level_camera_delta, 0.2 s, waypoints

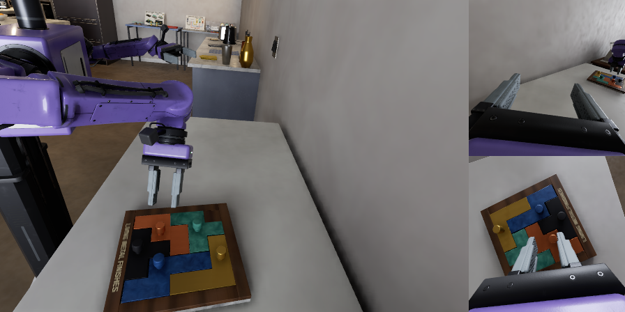R -119 364 403, -3 87 -49, -100 0 5, 38. L -193 194 1112, 81 7 -59, -59 15 -79, 94. Base. Camera 482, 5 51 86, 100 -9 0

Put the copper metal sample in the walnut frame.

R534463524500474500511 L500500501 B500500500
